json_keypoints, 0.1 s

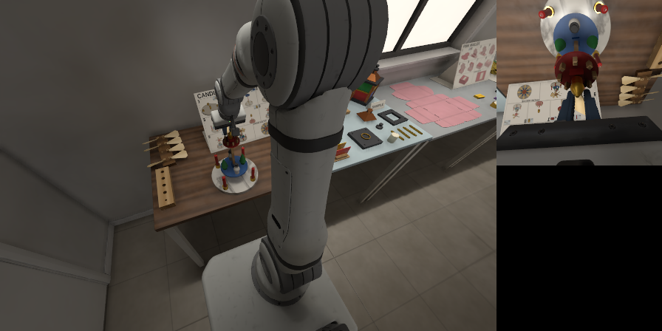R 549 -3 249, 36 -1 -93, -1 100 -1, 15. Base. Camera -5 123 728, 59 -22 -78, -36 -93 0
{"arm": {"points": [506.3, -2.8, 360.9, 549.2, -20.9, 249.0, 548.8, 14.1, 248.6]}, "base": [0.0, 0.0, 0.000]}

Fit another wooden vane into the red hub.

{"arm": {"points": [506.4, -2.7, 366.7, 549.4, -26.4, 254.8, 548.9, 19.6, 254.3]}, "base": [-0.2, 0.0, 0.000]}
